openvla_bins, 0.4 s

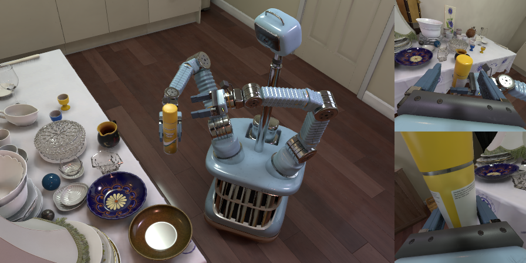R -111 26 1497, 4 80 -60, -100 0 -6, 65. L -11 -94 1396, -97 18 13, -3 -68 73, 85. Camera 1855, 4 -74 -68

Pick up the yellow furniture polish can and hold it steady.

135 133 124 128 125 123 148 125 127 128 128 128 128 231
